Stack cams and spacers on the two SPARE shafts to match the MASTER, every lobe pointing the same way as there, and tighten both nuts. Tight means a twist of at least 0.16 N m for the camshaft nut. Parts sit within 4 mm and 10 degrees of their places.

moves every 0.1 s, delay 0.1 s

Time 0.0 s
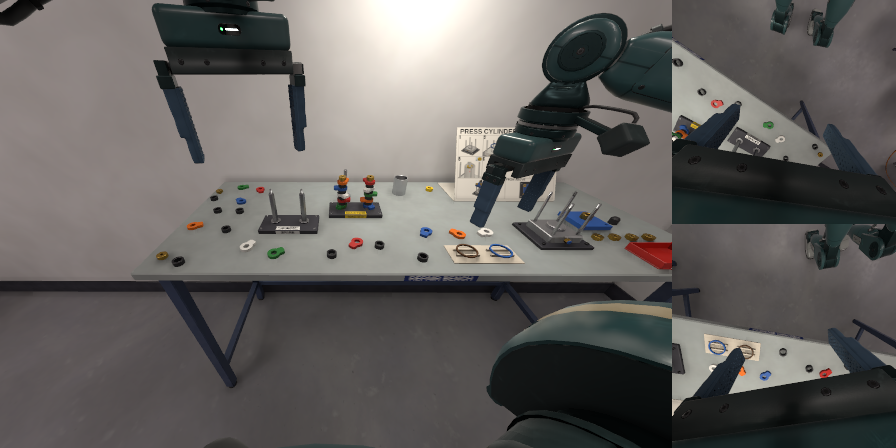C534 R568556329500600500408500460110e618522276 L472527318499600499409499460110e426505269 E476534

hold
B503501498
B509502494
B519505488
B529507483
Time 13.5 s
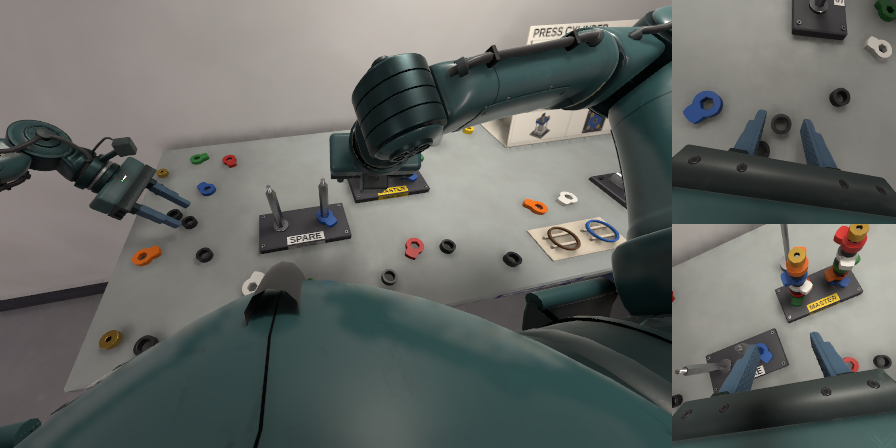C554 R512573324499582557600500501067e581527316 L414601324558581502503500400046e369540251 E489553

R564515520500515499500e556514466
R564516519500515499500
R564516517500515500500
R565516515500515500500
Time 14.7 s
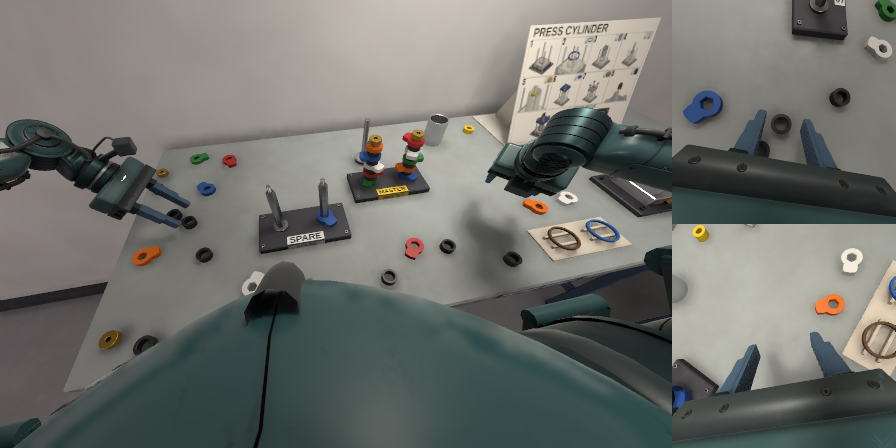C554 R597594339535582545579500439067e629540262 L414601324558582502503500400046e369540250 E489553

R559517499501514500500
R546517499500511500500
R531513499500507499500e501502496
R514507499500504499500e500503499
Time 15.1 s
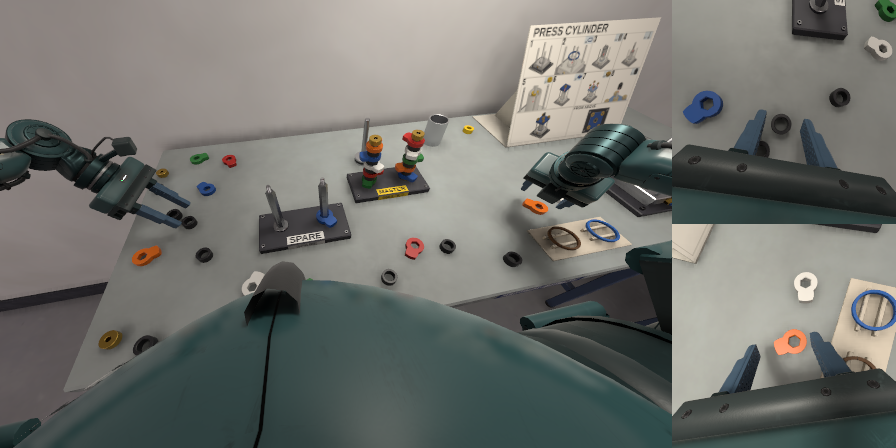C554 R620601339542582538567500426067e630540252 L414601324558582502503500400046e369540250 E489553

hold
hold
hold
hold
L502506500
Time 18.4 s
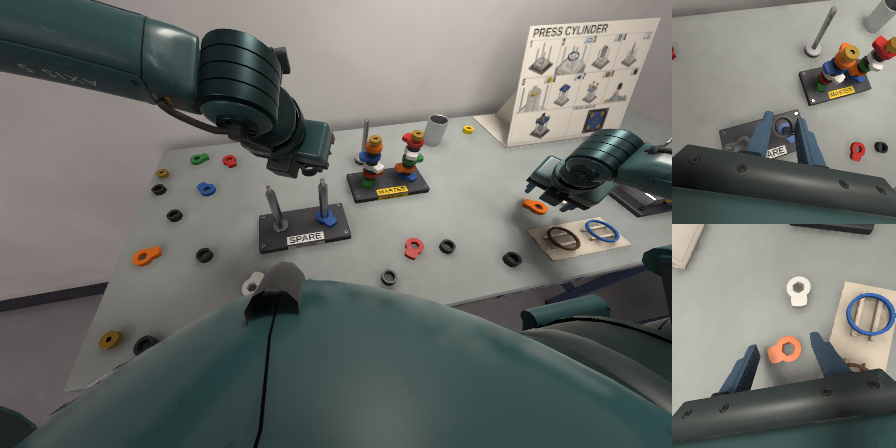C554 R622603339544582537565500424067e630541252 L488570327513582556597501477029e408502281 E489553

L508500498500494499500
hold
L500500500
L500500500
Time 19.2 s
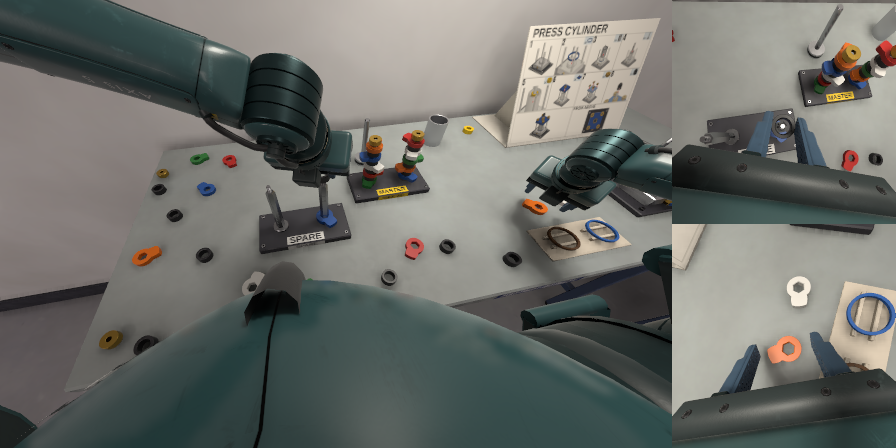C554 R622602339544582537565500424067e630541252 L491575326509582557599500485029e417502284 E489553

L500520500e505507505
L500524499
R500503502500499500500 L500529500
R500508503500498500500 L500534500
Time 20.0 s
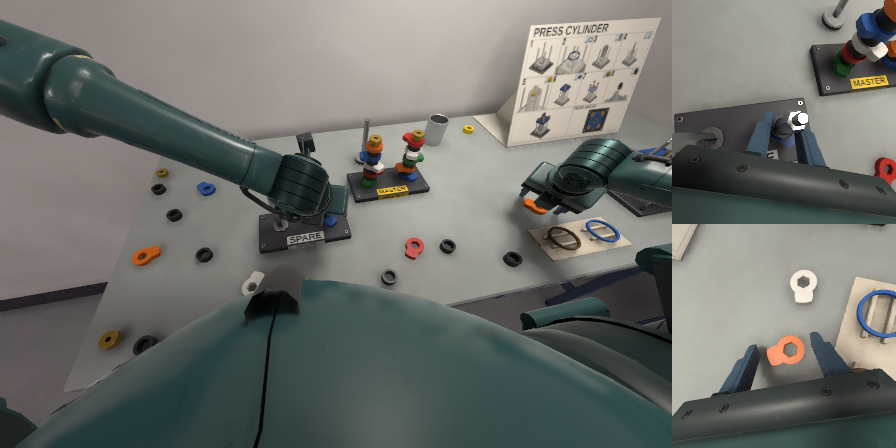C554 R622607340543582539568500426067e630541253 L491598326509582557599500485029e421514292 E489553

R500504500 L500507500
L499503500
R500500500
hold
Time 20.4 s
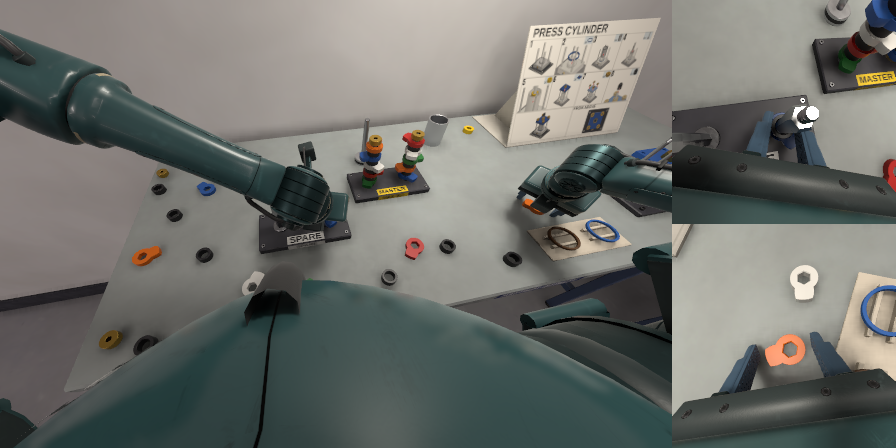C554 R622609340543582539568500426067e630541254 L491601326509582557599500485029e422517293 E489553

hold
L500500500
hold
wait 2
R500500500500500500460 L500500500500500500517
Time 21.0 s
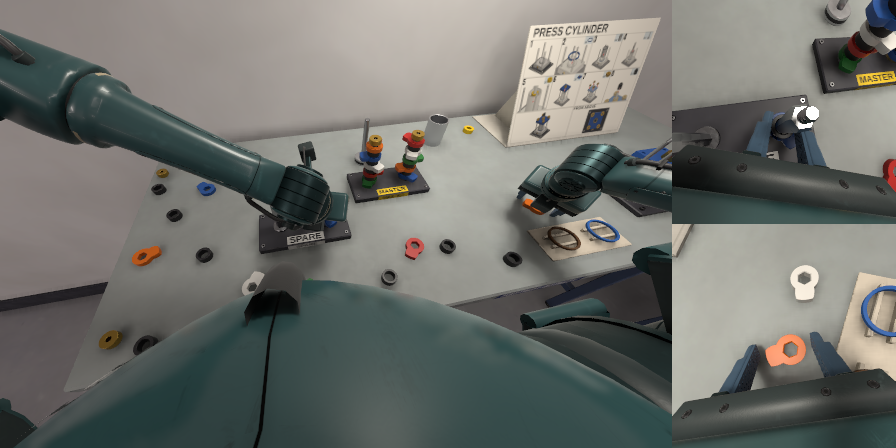C554 R622609340543582539568500426067e630541254 L491601326509582557599500485029e422517293 E489553

R500500500500500500460
R500500500500500500460
R500500500500500500460
R500500500500500500490
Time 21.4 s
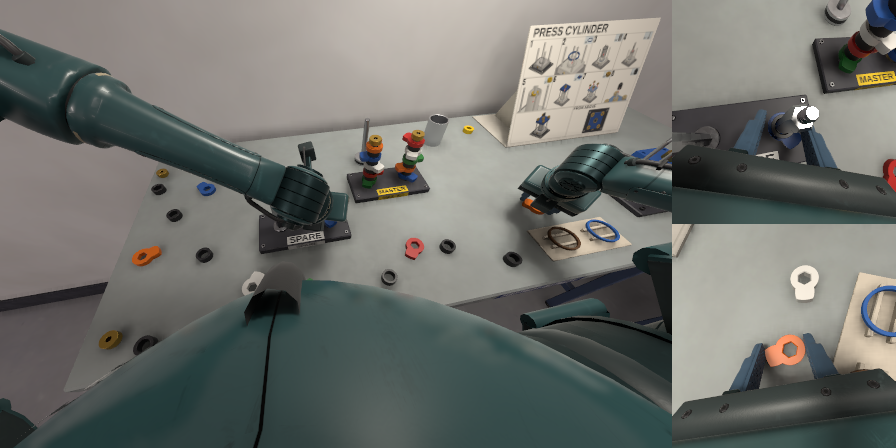C554 R622609340543582539568500426050e630541254 L491601326509582557599500485046e422517293 E489553

R500500500500500500490
R496496499500499500490 L500494500500499500500
R486485498500496500500 L500478500500498500500
R472476497500493500500 L498461502500496500521
R455475496500490500500 L494448505499493500500e493468484
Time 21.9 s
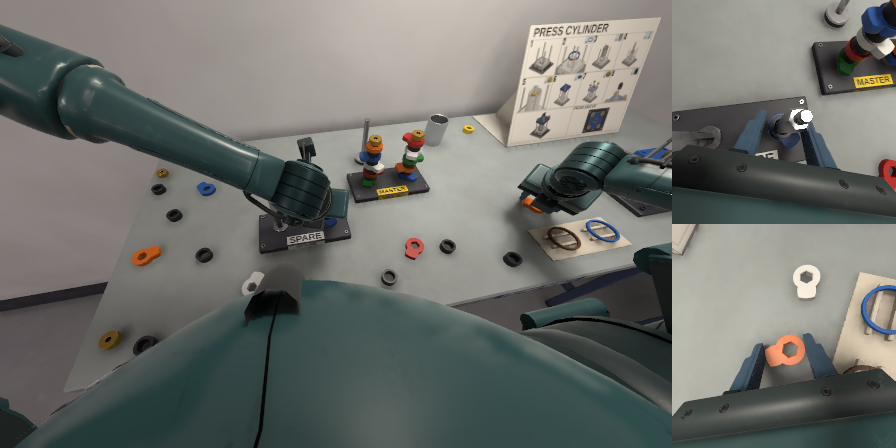C554 R619606340541582540569500428049e630541253 L491597326508582557599500486046e421514292 E489553

R443480496500489500500 L486450514499492500500e490471483
R439482495500489500500 L474467529500491500500
R438483495499489500500 L462487541500490500500
R437484495499489500500 L457502546500491500500
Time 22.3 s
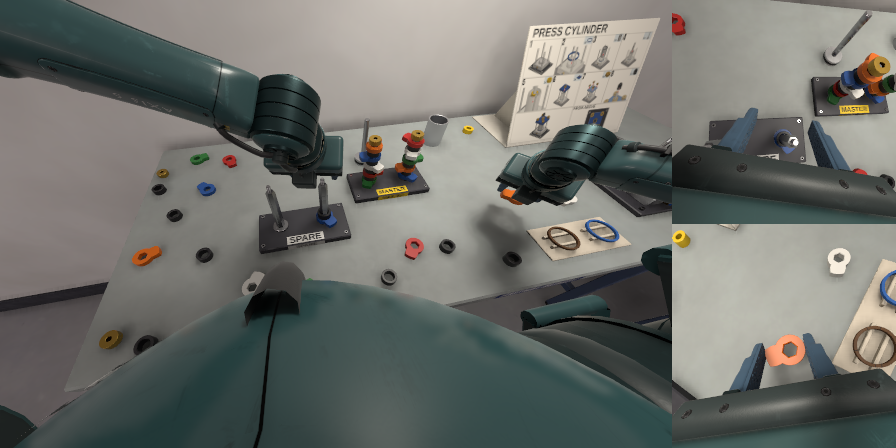C554 R597597338535582546580500440049e629541259 L485578333501582557600500498067e416504286 E489553

R438484495500489500500 L456510546500492500500e485513500
R438484495500489500500 L456513546500492501500
R438484495500489500500e476494551 L455512546501491501500e495510502
R437484495500489500500e470491553 L453514544501491500500e491518503
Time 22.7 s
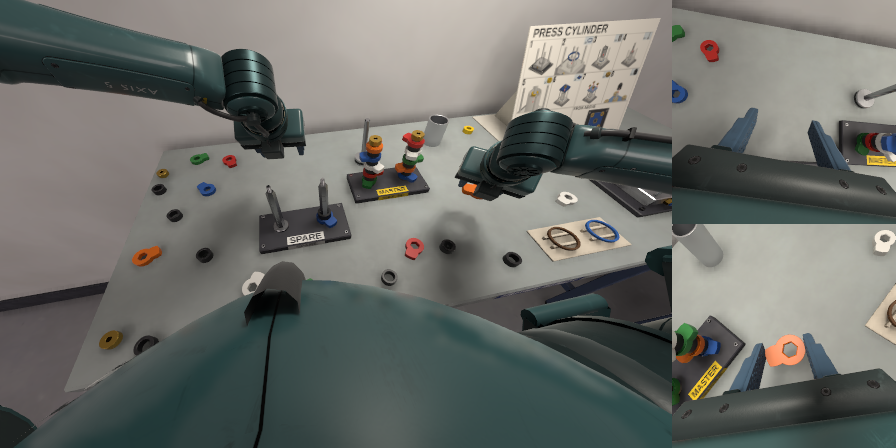C554 R570590335527582551589500453049e624540276 L466580353494582556599500511067e409510285 E489553

R438483494500489500500e463490553 L451513541501491500500e490521503
R437483494499489500500e457490551 L449515537500491500500
R438483495499489500500e451488547 L447514533500492500500
R437483495500488500500e449485541 L444515529500492500500
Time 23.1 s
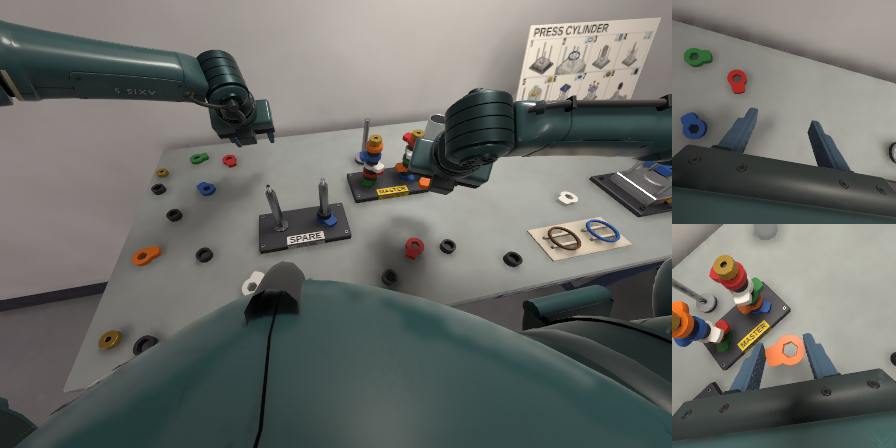C554 R542582332518582554595500469049e608536299 L446586371486582555597500524067e406517287 E489553

R437484494500488501500e446476532 L442516524501491501500
R437483494500489501500e444474526 L440517517501491501500
R438483494500489501500e445472519 L439516512501492500500
R438484494500489500500e445473513 L439517509500492500500
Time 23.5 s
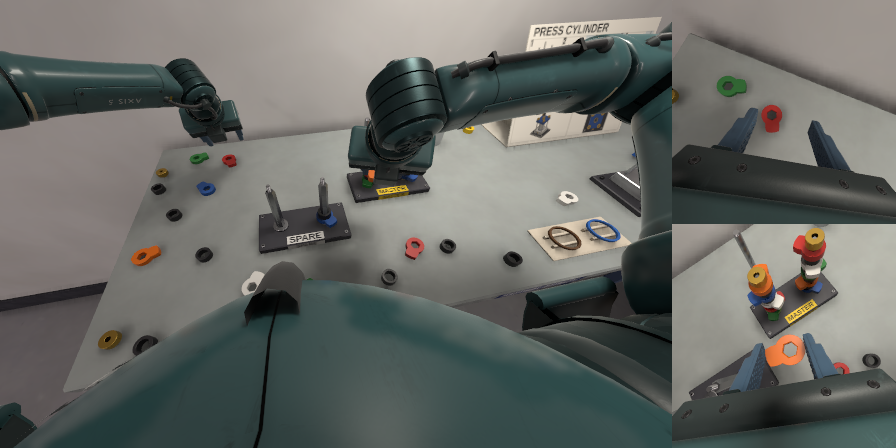C554 R515575329509582557599500485049e584526314 L421592381479582553593500536067e402525287 E489553

R444488495500490500500 L445517508500492500500
R457497496500491501500 L458517506500494500500
R472503498500493501500 L473514504501496501500
R488503500 L488507501501498501500
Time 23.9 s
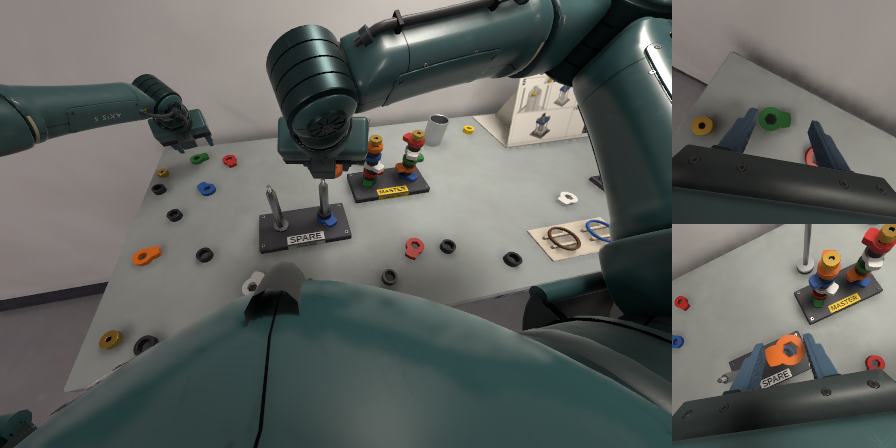C554 R492570327501582557600500500049e563519319 L398600385474583550589500546067e399533286 E489553

R497501500 L497501500
hold
hold
R501510501500499500500
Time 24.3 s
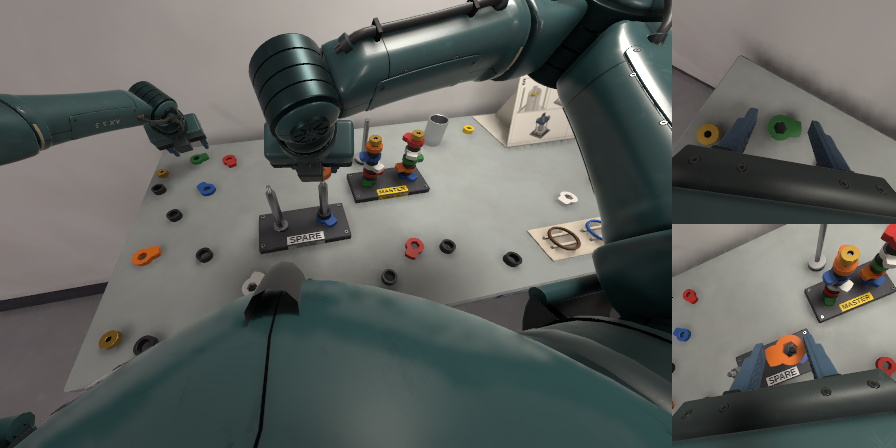C554 R488571327498582557600500503049e560520319 L394602385473582550588500548067e398535286 E489553

R502520501
R501521501
R500518501
R500518500
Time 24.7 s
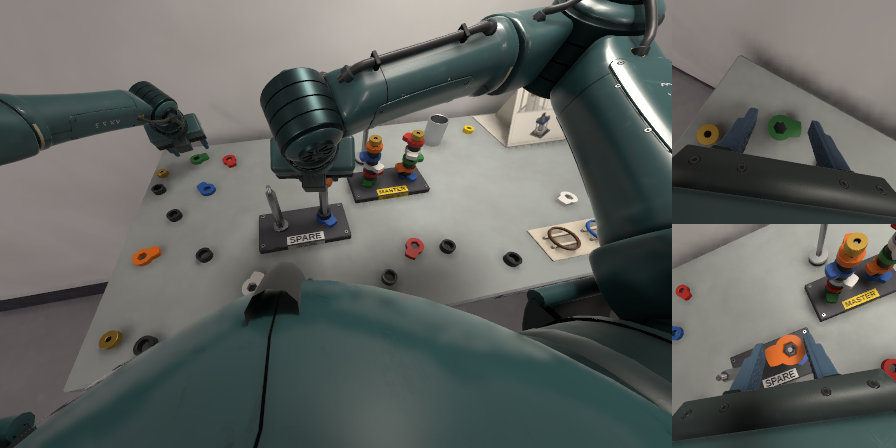C554 R489577327498582557600500504049e561523320 L394602385473582550588500548067e398535286 E489553

R500523501 L500501501
R500527501 L503506501500503500500
R500530501 L505511501500506500500
R500528501 L503514501500505500500
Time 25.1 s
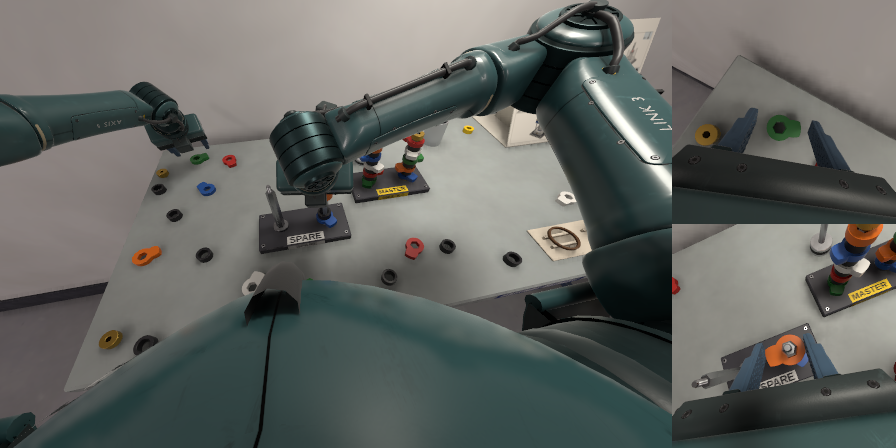C554 R489587327498582557600500504049e560529321 L395603385473582551589500546067e399535286 E489553

R499522501 L501514501
R500515501 L501510501500501500500
R500510501 L501507500
R500505501
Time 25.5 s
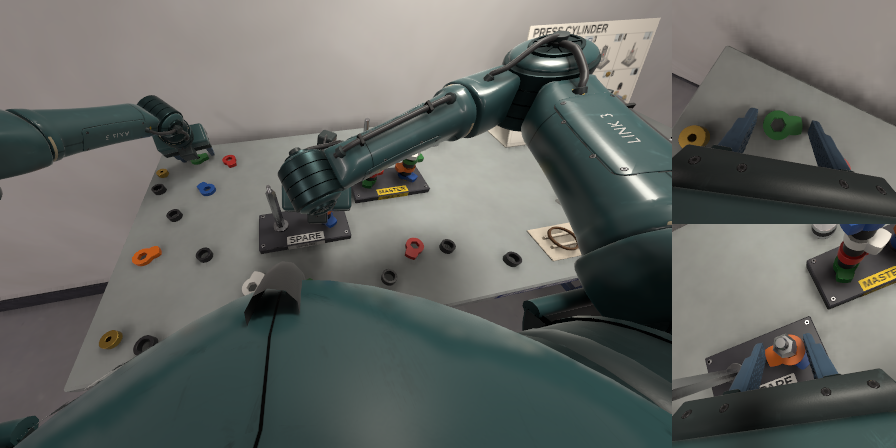C554 R489597327498582557600500504049e559534322 L396608386476582552591500542067e399538287 E489553

L500501500
hold
hold
R500500500
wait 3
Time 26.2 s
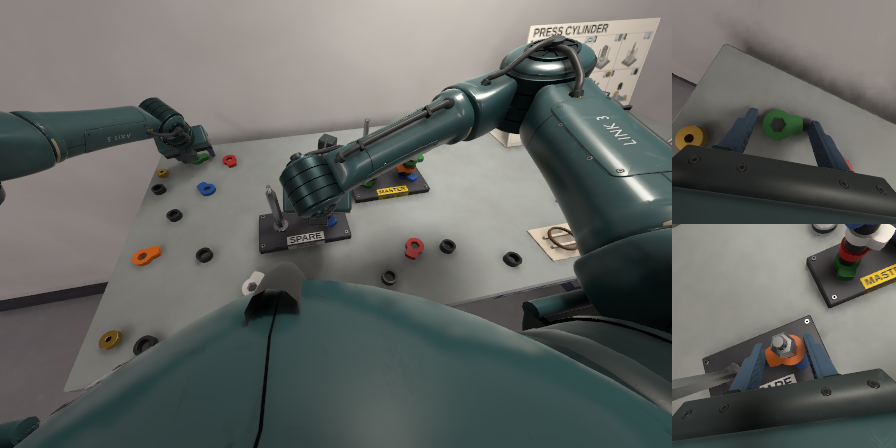C554 R489598327498582557600500504049e559535322 L396609385476582552591500542067e399539287 E489553

R500500500500500500515 L500500500500500500460
R500500500500500500513 L500500500500500500460
L500500500500500500460
L500500500500500500460
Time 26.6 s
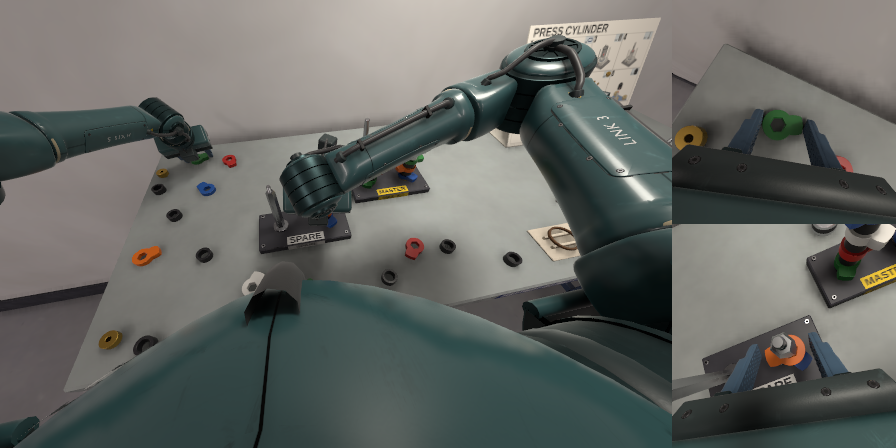C554 R489598327498582557600500504062e559535322 L396609385476582552591500542050e399539287 E489553

L500500500500500500490
L500500500500500500490
R500499500500501500500 L500499500500501500490
R500488501499509500500 L505490496500509500500
R501473501499519500483 L513478489500520500500
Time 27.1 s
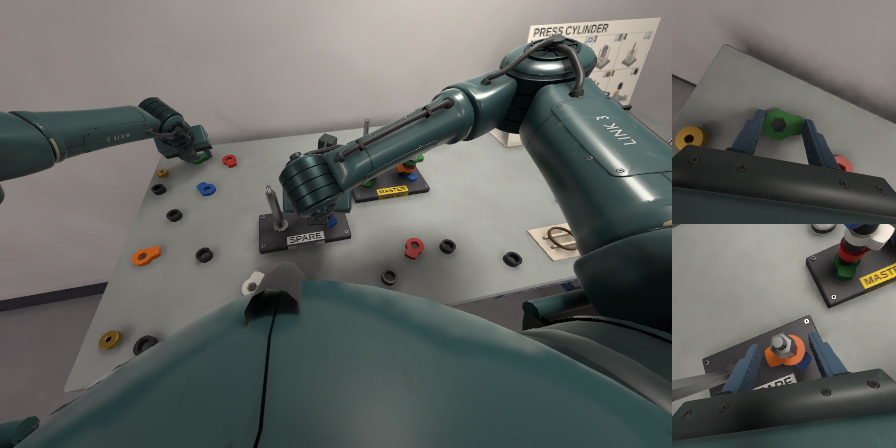C554 R489597327499582557600500502062e558535322 L396608385477582553592500540049e399539286 E489553

R503460499498529500500e479469497 L524472478500530500500
R506454497497536501500e478448491 L535474468499537500500
R514460495496542502500e483439484 L542477463499540500500
R524473492496546502500e493447482 L544478461500541500500
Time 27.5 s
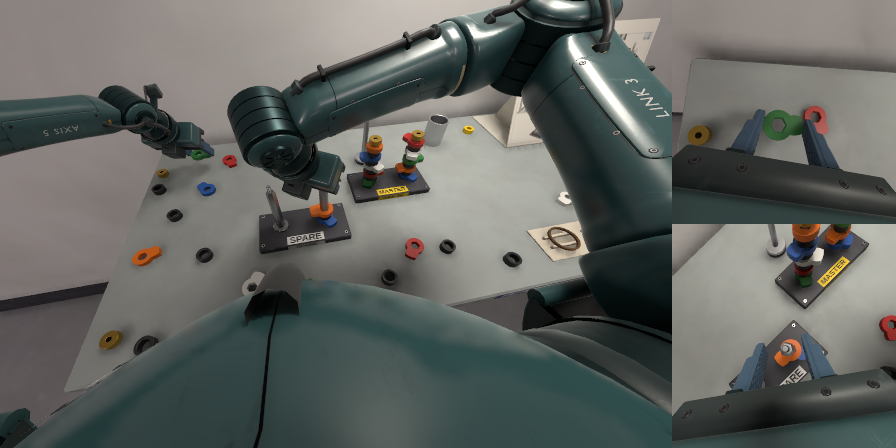C554 R491580327523584549590501457045e551522320 L408598375503582557600501495049e387531276 E489553

R534490489497547503500e505465486 L544479460500541500500
R541505487497546503500e518483493 L544479460499541499500
R545515487498544503500e529499499 L544479460499541499500
R546519487498543504500e537508501 L544480459499541500500
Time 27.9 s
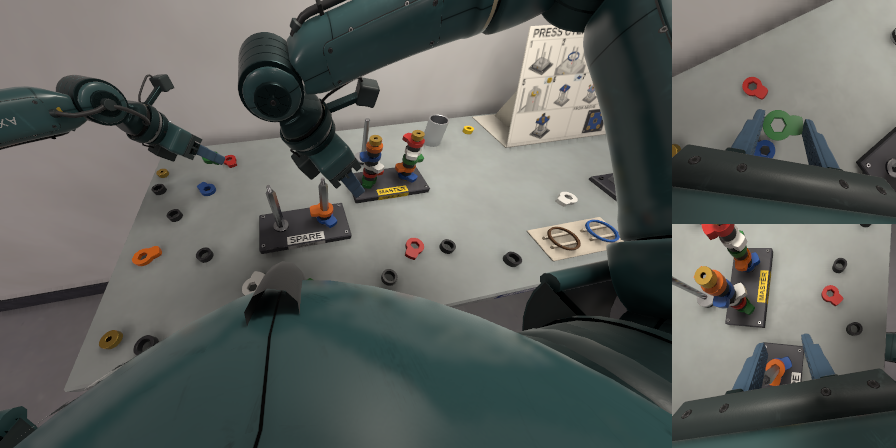C554 R506578322544587521542500409045e553506314 L427588358535582546579500439049e378531265 E489553

R547520486499544504500e544511499 L544480458499541500500
R546520486500543504500e548511495 L544479458499541500500
R544520486500543503500e554517492 L544479458499542500500
R544520486501543503500e557521487 L544479458499542500500
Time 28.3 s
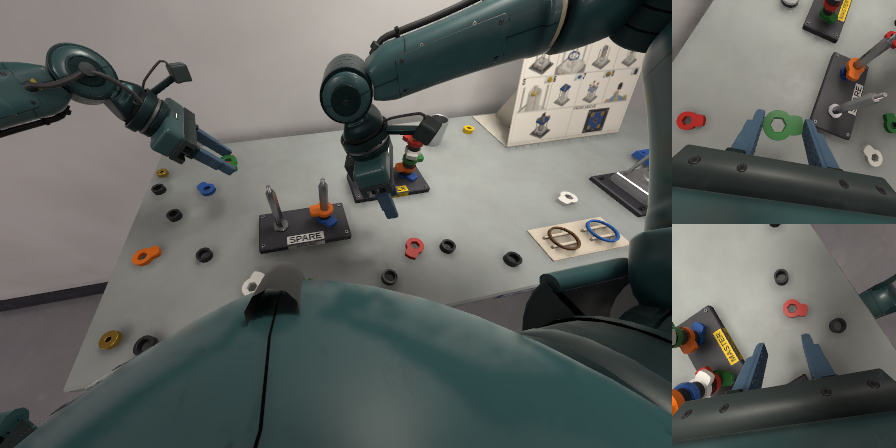C554 R527586317542590491478500402045e571510314 L445579340554582518530501405049e377531264 E489553

R544520486501542503500e559520479 L543480459499541500500
R543519487502542503500e559519471 L541481459499540500500
R541519487503542502500 L533489466499535500500
R540520488503541502500e556530458 L524498476499528499500
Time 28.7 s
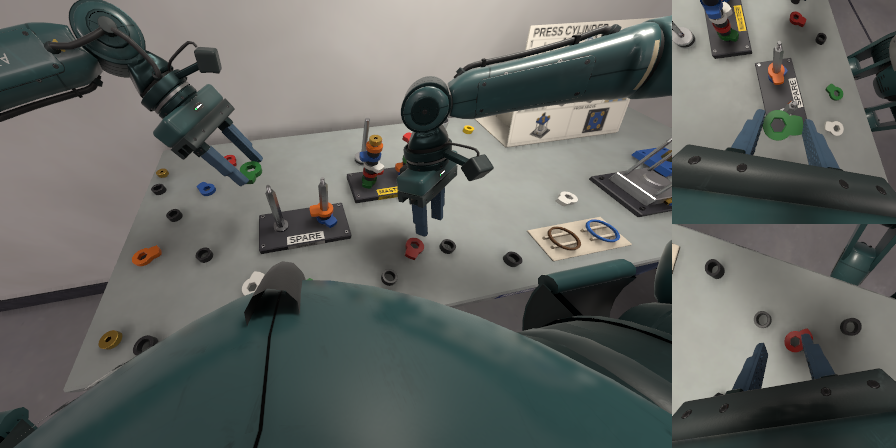C554 R546594311525592471424500435045e597518305 L462570322554582484472500404049e383529272 E489553

R533519491503535501500e546531460 L513502486499517499500
R524517493502527500500e531527468 L505501495
R512511496501516500500
hold
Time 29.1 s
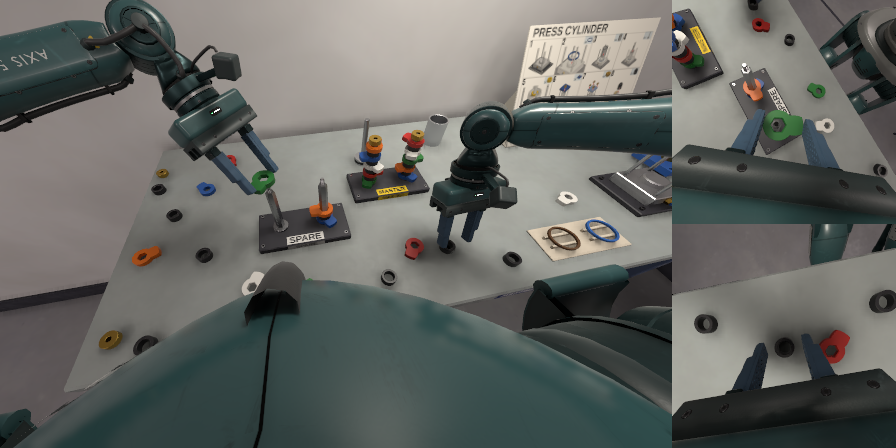C554 R558602307508594466403500478045e616531289 L467571317551582472452500412049e388530277 E489553

hold
hold
L502512500
L503522500
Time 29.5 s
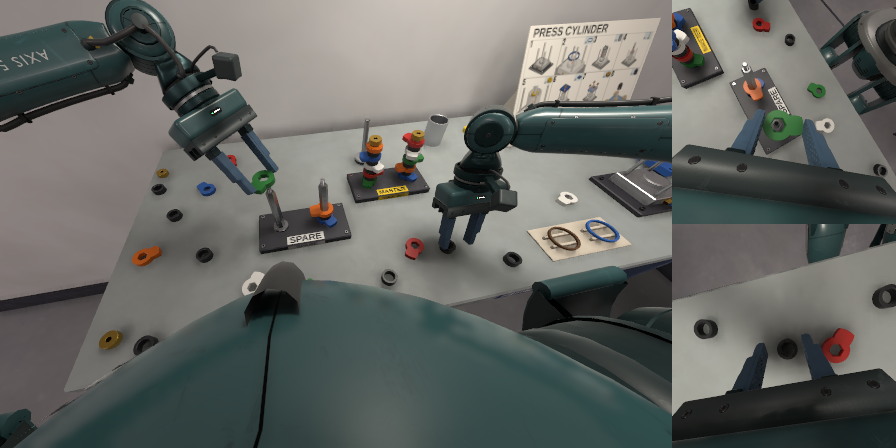C554 R559603307507594466402500480045e617532287 L467571317551582473453500412049e388530277 E489553

L502523500
L500520500
L500523500
R500501500 L500530501
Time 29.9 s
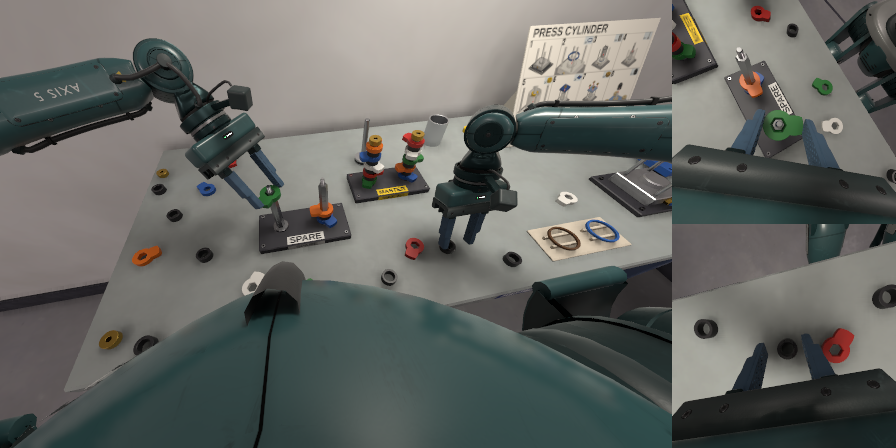C554 R559603307507594466402500479045e617532287 L468581317551582472453500412049e388534278 E489553

R500505501 L500535500
R499509502 L500536500501500501500
R499511501 L499533500
R500511501 L499528500
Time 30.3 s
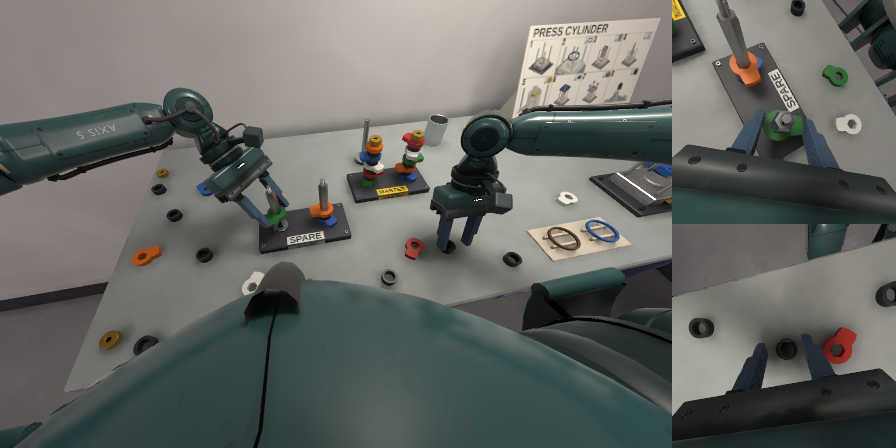C554 R558605307507594466402500479045e617532288 L468596317550582473452500412049e388541278 E489553

R500509500 L500520500e502507501
R499506500 L500513501e502501502
Le501500501
L499502500
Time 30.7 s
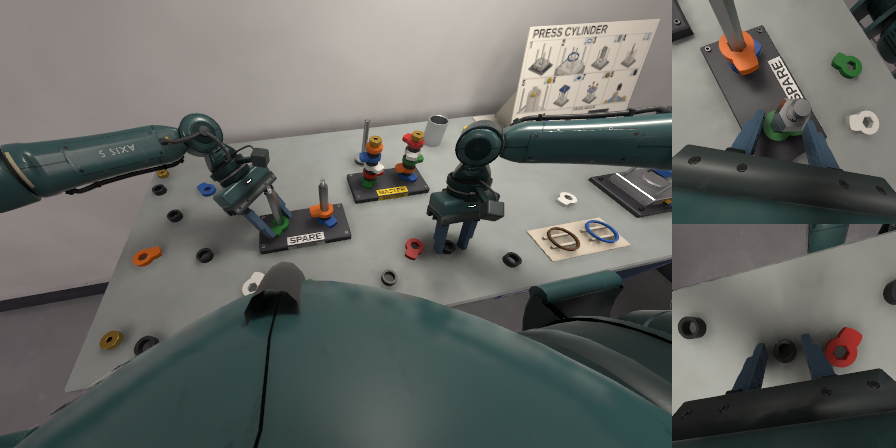C554 R558609307507594466402500479045e616533289 L468603317550582472452500412049e389544279 E489553

hold
hold
L500500500
hold
hold
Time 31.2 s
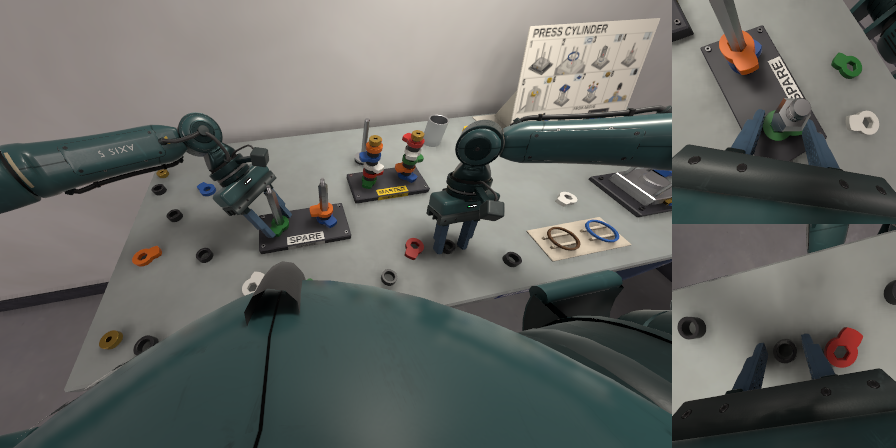C554 R558609307507594466402500479045e616533289 L468603317550582473453500412049e389545279 E489553

hold
R500500500500500500460 L500500500500500500514
R500500500500500500460 L500500500500500500513
R500500500500500500460
R501500500500500500467
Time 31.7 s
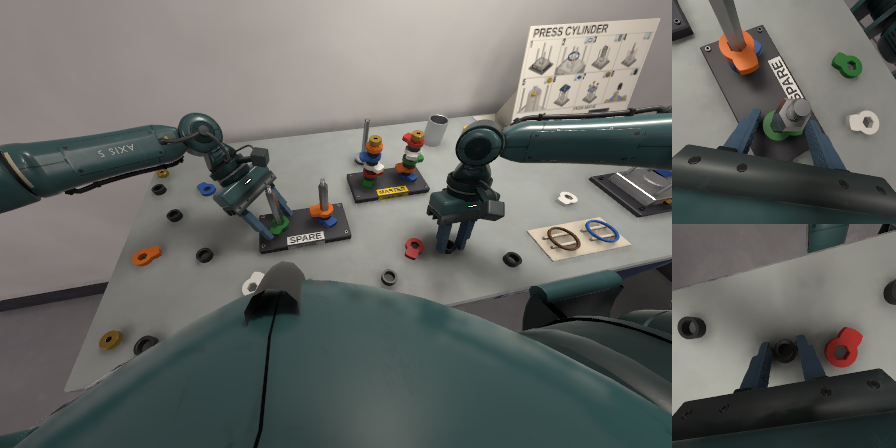C554 R558609307507594466402500479030e616533289 L468603317550582473453500412062e389545279 E489553

hold
hold
R499499501 L499499501
R493489502 L494489503
R485477503 L487476506500500500484
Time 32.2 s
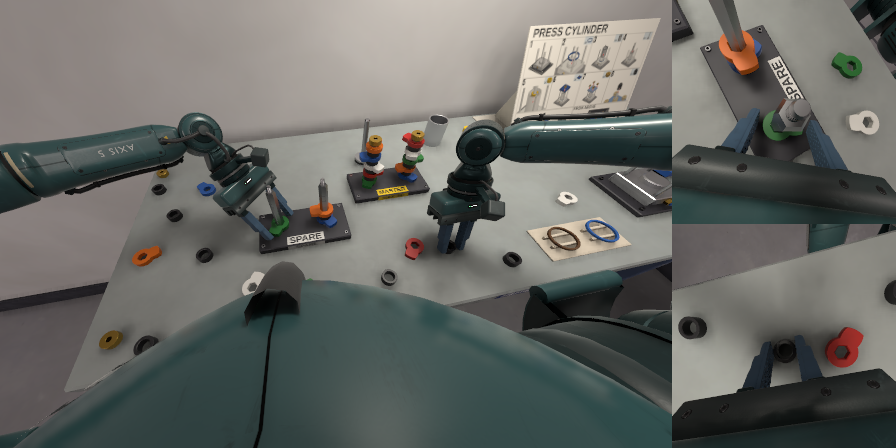C554 R558609307507594466402500479029e616533289 L468603317550582473452500412062e389545279 E489553

R471470507 L474467505500502500500
R457469510 L462465502500504500500
R449469512e463479534 L454481490500507500500
R447470513e458478532 L452501474499510500500
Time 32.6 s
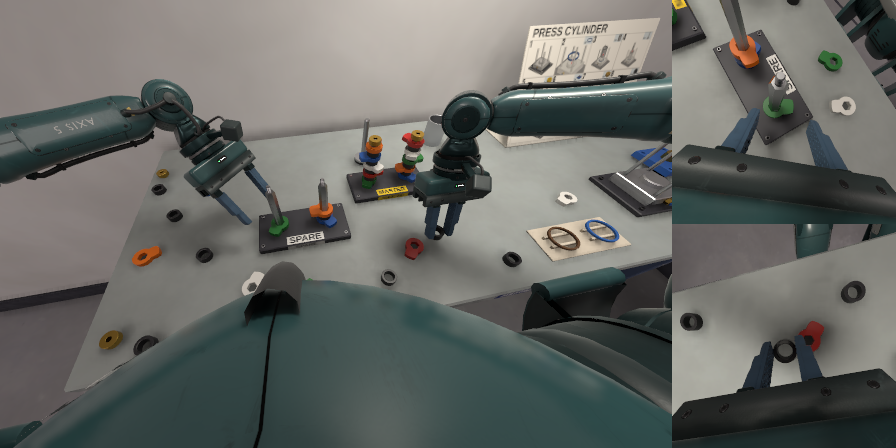C554 R546597310507594467402500479029e609528297 L457590319549582472450500413062e384540275 E489553

R447471513e455481529 L457513460499512500500
R446472513e454482525 L464514452499513500500
R446472513 L470512446500513500500
R447472512 L473511444500512501500
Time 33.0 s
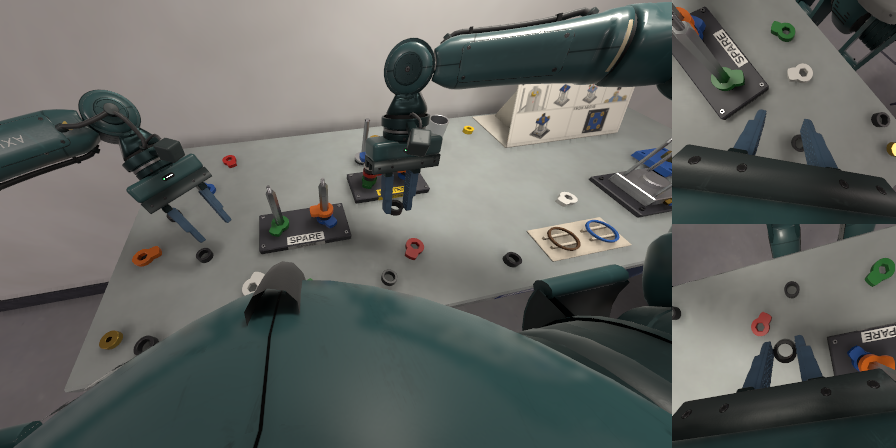C554 R523585316507594466402500479029e589519310 L439593304545582464437500423046e374541261 E489553

R448472512 L476510442499512501500
R449474512 L478509442499512500500e485500456
R457483510 L479509442499512500500e487497454
R468493507 L479509444500512501500
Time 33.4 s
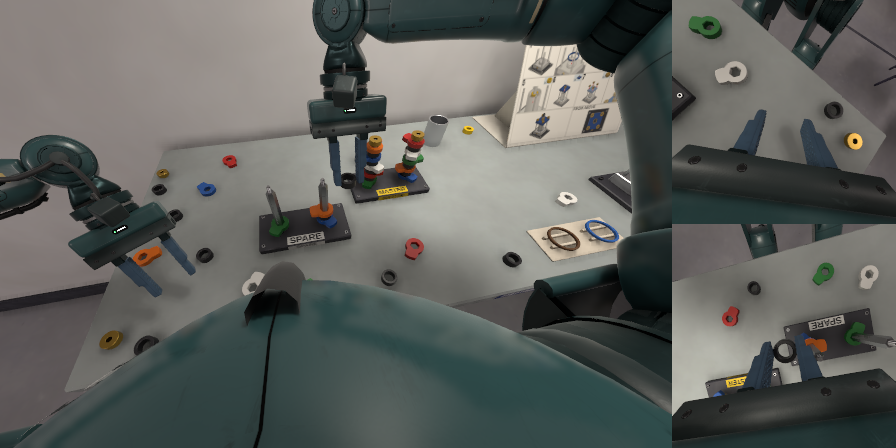C554 R500573321507594466402500480029e568514316 L428597279537582457424500435046e366542241 E489553

R482499505 L483510454500510501500
L488511466499507500500
L493508480499504500500
hold
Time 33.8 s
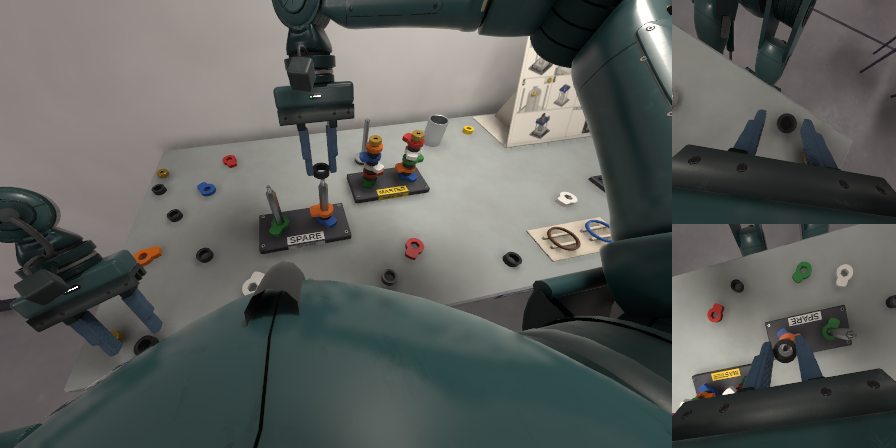C554 R491571323507594466402500480029e559514317 L421601260531582452416500446046e363542224 E489553

hold
hold
hold
R501511502e499502501
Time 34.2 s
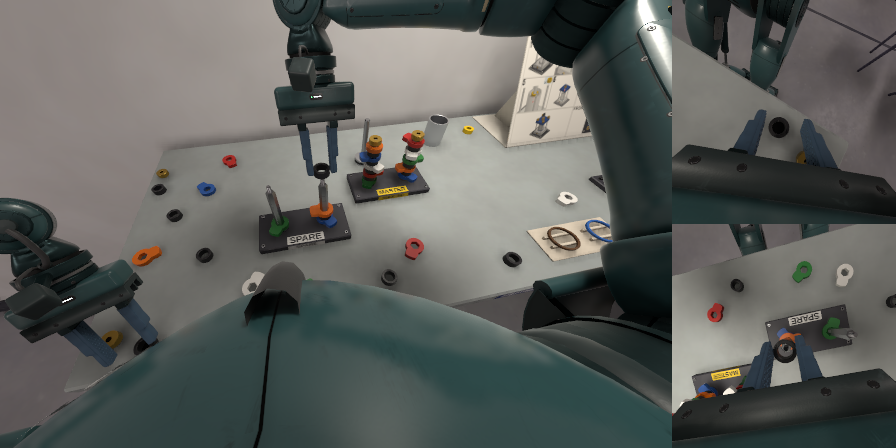C554 R491571323507594466402500480029e559514317 L420602258530582451415500448046e363542223 E489553

R501522503e499508503
R500525502e499509503
R500521501 L500501500
R500523500 L501506500
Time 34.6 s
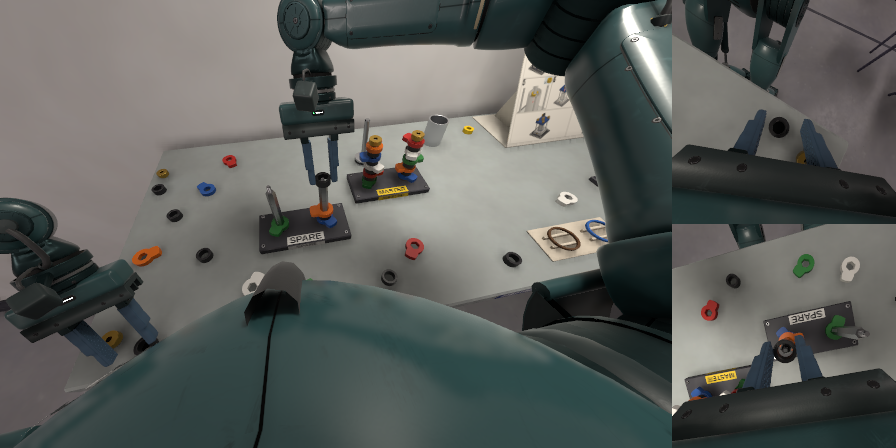C554 R491578324507594466402500480029e558516318 L420602258530582451415500448046e363542223 E489553

R500528501 L502511502
R500530501 L501513502
R500528501 L500512501
R500521501 L500509500
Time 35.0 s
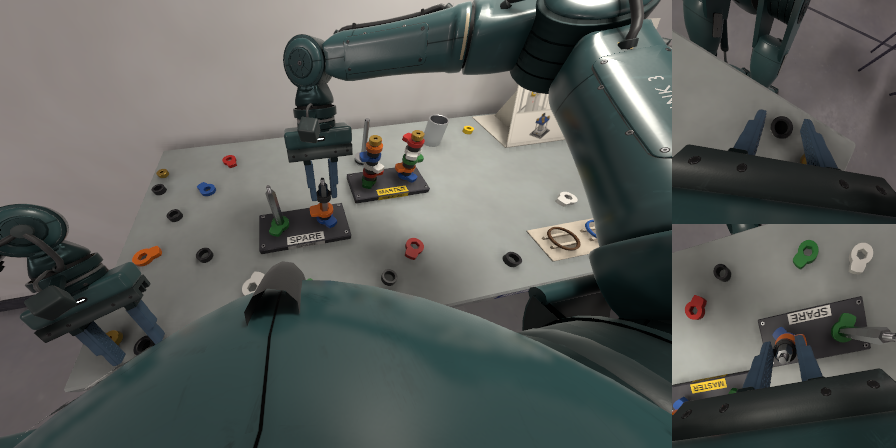C554 R491589324507594466402500479029e558522320 L421606258530582451415500447046e363543224 E489553

R500513501 L500505500
R500506501 L500503501
hold
L500500500
